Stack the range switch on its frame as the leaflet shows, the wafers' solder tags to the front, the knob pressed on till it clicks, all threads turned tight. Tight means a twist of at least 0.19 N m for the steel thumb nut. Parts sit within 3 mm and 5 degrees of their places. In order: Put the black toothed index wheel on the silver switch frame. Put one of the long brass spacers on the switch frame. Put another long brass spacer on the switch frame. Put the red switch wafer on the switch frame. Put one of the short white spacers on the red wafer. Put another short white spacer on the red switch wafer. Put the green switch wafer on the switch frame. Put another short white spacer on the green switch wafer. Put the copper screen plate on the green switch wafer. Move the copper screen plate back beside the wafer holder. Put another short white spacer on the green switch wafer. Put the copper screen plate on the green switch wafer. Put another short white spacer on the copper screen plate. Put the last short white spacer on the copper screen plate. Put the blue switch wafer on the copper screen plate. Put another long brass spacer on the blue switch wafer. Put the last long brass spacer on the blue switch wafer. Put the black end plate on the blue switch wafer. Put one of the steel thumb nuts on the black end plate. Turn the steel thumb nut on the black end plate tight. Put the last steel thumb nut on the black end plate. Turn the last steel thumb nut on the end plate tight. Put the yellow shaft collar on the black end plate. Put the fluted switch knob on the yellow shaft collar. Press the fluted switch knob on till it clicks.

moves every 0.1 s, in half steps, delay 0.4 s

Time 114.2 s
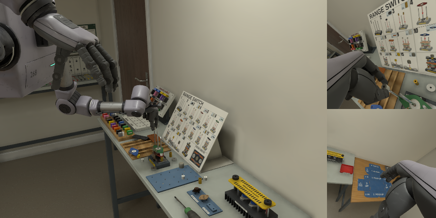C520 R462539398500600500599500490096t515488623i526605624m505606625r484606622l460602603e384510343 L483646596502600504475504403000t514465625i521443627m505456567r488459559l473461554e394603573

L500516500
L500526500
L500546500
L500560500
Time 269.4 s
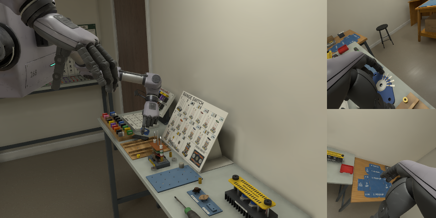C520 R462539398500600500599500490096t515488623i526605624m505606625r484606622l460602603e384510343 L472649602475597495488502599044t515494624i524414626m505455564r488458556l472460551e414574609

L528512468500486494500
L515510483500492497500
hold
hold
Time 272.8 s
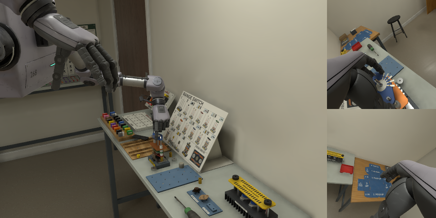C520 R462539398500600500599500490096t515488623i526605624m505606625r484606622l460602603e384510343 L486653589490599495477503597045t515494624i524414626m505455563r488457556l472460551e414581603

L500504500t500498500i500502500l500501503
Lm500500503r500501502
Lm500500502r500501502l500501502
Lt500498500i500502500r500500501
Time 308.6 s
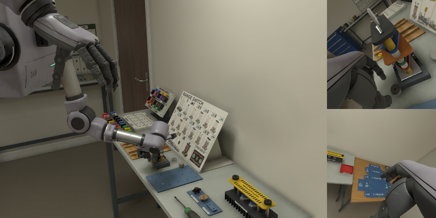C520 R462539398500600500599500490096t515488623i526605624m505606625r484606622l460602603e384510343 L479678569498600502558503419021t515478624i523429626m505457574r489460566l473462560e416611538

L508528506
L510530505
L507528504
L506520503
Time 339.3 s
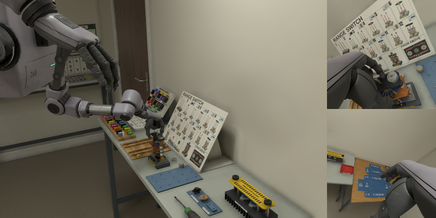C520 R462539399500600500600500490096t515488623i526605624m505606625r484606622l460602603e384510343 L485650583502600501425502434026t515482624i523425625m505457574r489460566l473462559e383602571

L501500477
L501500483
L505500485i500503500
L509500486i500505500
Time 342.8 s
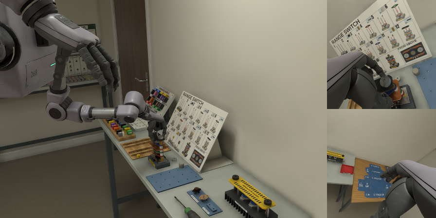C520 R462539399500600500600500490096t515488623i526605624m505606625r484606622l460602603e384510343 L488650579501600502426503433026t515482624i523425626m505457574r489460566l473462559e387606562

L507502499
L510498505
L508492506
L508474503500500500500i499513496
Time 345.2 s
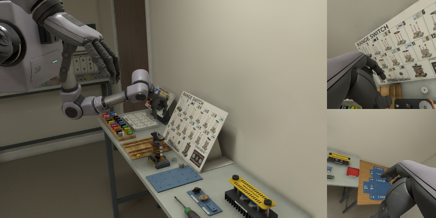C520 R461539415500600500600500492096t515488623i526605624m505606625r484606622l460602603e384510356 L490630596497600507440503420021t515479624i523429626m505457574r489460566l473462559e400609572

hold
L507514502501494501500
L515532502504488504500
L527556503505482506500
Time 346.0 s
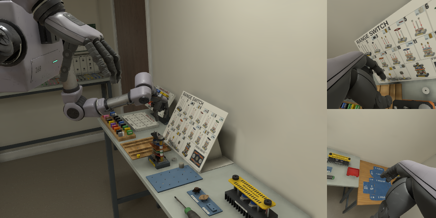C520 R461539414500600500600500492096t515488623i526605624m505606625r484606622l460602603e384510357 L492634596494600508445504417021t515479624i523429626m505457574r489460566l473462559e402610571

L529598487505468509500
L522598486505468506500
L516590488505470506500
L510572491503478506500
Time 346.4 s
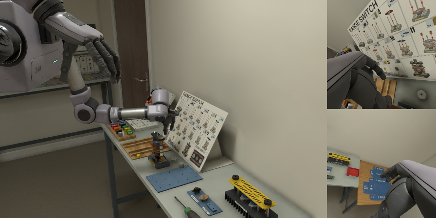C520 R461539414500600500600500492096t515488623i526605624m505606625r484606622l460602603e384510357 L501652595484598510464504407021t515479624i523429626m505457574r489460566l473462559e416610561

L504546496501486504500
L499524499501492501500
hold
L500502500
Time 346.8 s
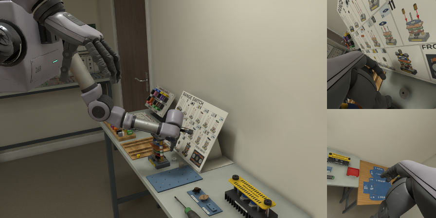C520 R461539414500600500600500492096t515488623i526605624m505606625r484606622l460602603e384510357 L505672592477597510486506401021t515479624i523429626m505457574r489460566l473462559e433605555

hold
hold
L501512499
L502528496
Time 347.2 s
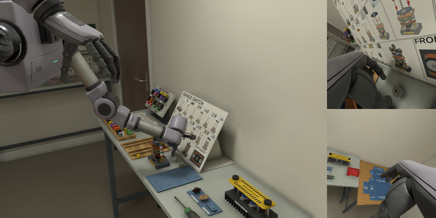C520 R461539414500600500600500492096t515488623i526605624m505606625r484606622l460602603e384510357 L506677592475596509491507401021t515479624i523429626m505457574r489460566l473462559e439602554

L502534496
L500534497
L501530499
L501524499
hold
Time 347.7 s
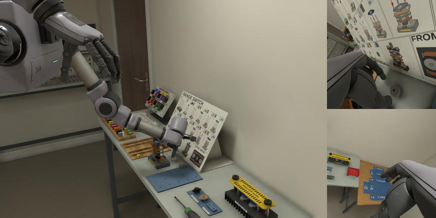C520 R461539414500600500600500492096t515488623i526605624m505606625r484606622l460602603e384510357 L506679592475596509491507401021t515479624i523429626m505457574r489460566l473462559e441601553

hold
Lt501496500i500504500
Lt501495500i500505500
Li500505500
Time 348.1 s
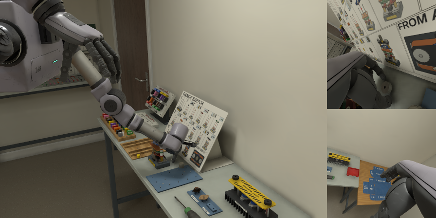C520 R461539414500600500600500492096t515488623i526605624m505606625r484606622l460602603e384510357 L506686591475596509491507401021t515479624i523429626m505457574r489460566l473462559e446598552

L499502501t501495500i500505500
Lt500496500i499505500
Lt500496500i499505500
Lt501495500i500505500
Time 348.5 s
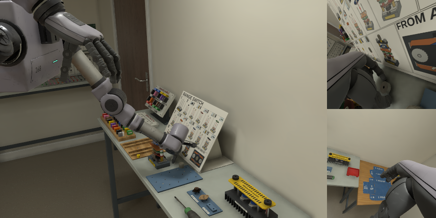C520 R461539414500600500600500492096t515488623i526605624m505606625r484606622l460602603e384510357 L506686591475597509491507401018t514477624i522431626m505457574r489460566l473462559e447598552

Lt501495500i500506500
Lt501496499i499504499r500500499
Lt502491498i500507497m500500498r500500497l500500498
Lt502489497i499509496m500500497
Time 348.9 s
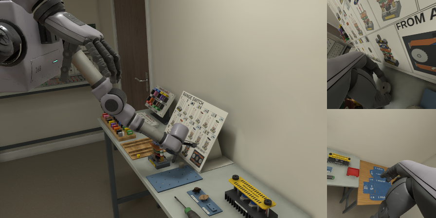C520 R461539414500600500600500492096t515488623i526605624m505606625r484606622l460602603e384510357 L506686591475597509491507401012t514474624i522437626m505457574r489460566l473462559e447598552

Lm500500497r500500497l500500497
Lt502488497i499510497m500500497r500500497
Lm500500497l500500498
Lm500500497r500500497l500500498
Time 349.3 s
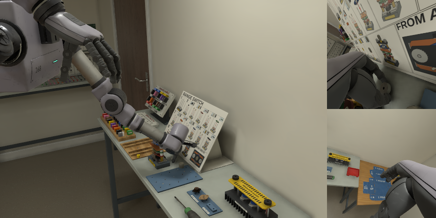C520 R461539414500600500600500492096t515488623i526605624m505606625r484606622l460602603e384510357 L506686591475597509491507401011t514474625i522439626m505457573r489460565l473462559e447598552

Lt502490498i499510497m500500497r500500497l500500498
Lt502493499i500507498m500500497l500499498
L500494500t502494499i500506498m500499498r500499498
L499482499t502493499i500507498l500499499
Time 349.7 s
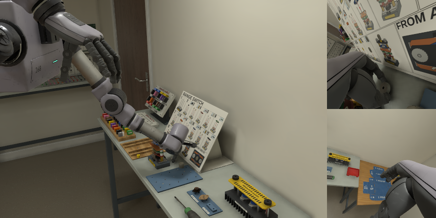C520 R461539414500600500600500492096t515488623i526605624m505606625r484606622l460602603e384510357 L506686591475597509491507401009t514472624i522439626m505457569r489460561l473462556e447598552

L501468501t501494499i499505499m500499500r500499501
L508458506499500501500m500500501l500500501
L515442514498500504500m500500502
L517422519498500504500i500507498r500500501
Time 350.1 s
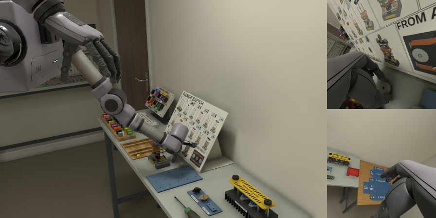C520 R461539414500600500600500492096t515488623i526605624m505606625r484606622l460602603e384510357 L506686591475596509491507401010t514473624i522439626m505456566r488459558l473461554e446598553

L514410522498502504500t501493498i499508497
L509404525496502504500t501492498i499509497m500500499r500500499l500500499
L497402524496504504500t501491498i499509497m500500498l500500498
L478410523496508504500t501489498i499510497m500500497r500499498
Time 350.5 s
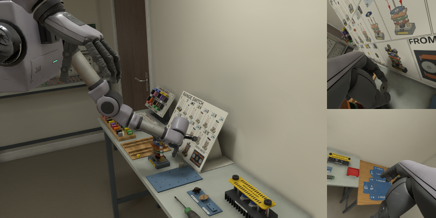C520 R461539414500600500600500492096t515488623i526605624m505606625r484606622l460602603e384510357 L508677593474596508491506401011t514473624i522438626m505456566r488458559l473461554e442601554

L454426515496512504500t502488497i499511496m500500497r500499498l500499498
L433446506496516501500m500499498r500499498
L419468497500518497500m500499498
L411490488504522496500
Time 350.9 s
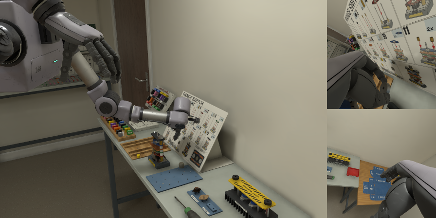C520 R461539415500600500600500492096t515488623i526605624m505606625r484606622l460602603e384510357 L509656597472596506489503401010t514473624i522439626m505456566r488458559l473461553e439602559

L420504483506522495500
L443510484506516495500
L465508488504510496500
hold
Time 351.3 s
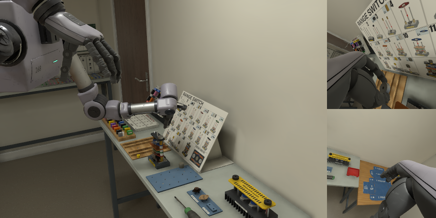C520 R461539415500600500600500492096t515488623i526605624m505606625r484606622l460602603e384510357 L499645599473596507479501402010t513472624i522439626m505455564r488457557l472460552e423608564

L499502499t503493499i499508498
Lt503495499i500505498m500501502r500500501l500500501
Lm500501503r500501502l500501502
Lm500501504r500501503
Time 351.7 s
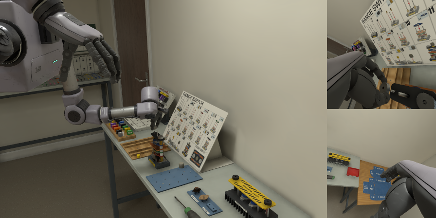C520 R461539414500600500600500492096t515488623i526605624m505606625r484606622l460602603e384510357 L483645596478597514466506406010t513472624i522439626m505455563r488457556l472460551e404611562

Lt501494499l500501502
L501502499503500500500
L504504496506500500500
L504508496506500500500
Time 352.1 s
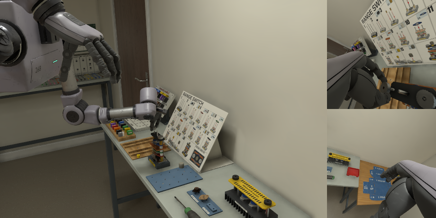C520 R461539414500600500600500492096t515488623i526605624m505606625r484606622l460602603e384510357 L483645596478597515465506406011t515473624i522439626m505455564r488457557l472460552e404611561

L503510497
L501514499
L501518499
L500512500500506500500
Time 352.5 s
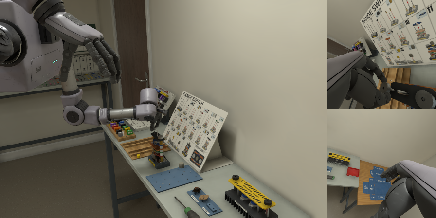C520 R461539414500600500600500492096t515488623i526605624m505606625r484606622l460602603e384510357 L484646596478596516465508407011t515473625i522439625m505456567r488458559l473461554e404611560

L500504500501514499500
L499502499501524499500t500495499m500500501r500501501
L499502499500530500500
L499500499500534500500t500494499i500507499
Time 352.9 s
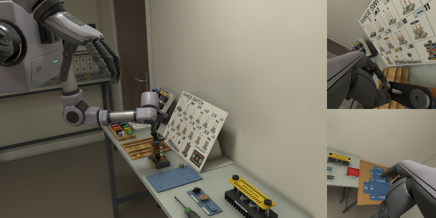C520 R461539414500600500600500492096t515488623i526605624m505606625r484606622l460602603e384510357 L484649596478596518465509407010t515473625i522439625m505456567r488458559l473461554e405611559

L499500499500536500500t500493498i499508498m500500499r500499499
L497502500500536500500t500492498i499509498m500500498r500499498l500500499
L499502501500534500500t500491498i499510497m500500497l500499498
L499500501500526500500t501489498m500500497r500499497
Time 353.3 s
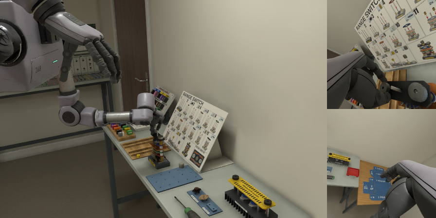C520 R461539414500600500600500492096t515488623i526605624m505606625r484606622l460602603e384510357 L484649595481596521451510413010t515472624i522439625m505456568r488459560l473461554e400611560

L500500500499518499500t501489497i499510496m500499498l500499498
Lm500499498
L499500501500504500500
Lt501492498i500507498
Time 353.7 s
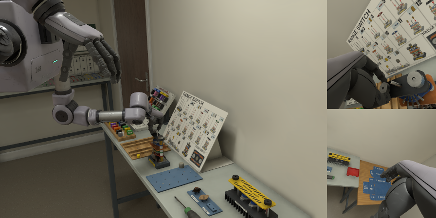C520 R461539414500600500600500492096t515488623i526605624m505606625r484606622l460602603e384510357 L484649595487596526431510429010t514472624i522440626m505456566r488458559l473461553e392610563

L500500500500500500500t501495499i500504499m500501501r500500501l500500501
Lt501496499i500503499
Lt500498500i500502500m500500501
Lt499500500i500501500m500499499r500500499l500500499
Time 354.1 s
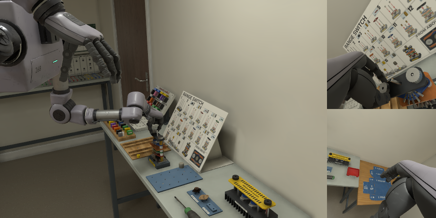C520 R461539414500600500600500492096t515488623i526605624m505606625r484606622l460602603e384510357 L484649595490596526425510435010t514472624i522440625m505455563r488457556l472460551e389610564

Lt500501500i500500499r500500499l500500499
Li500499500
Lt500501500i500499500
Lt500503500i500497500
Lt501506500i501492500m500501503r500501503l500501502
Lt501509500i501489500m500502507r500501505l500501504
Lt501506500i501491500m500502507r500501505l500501504
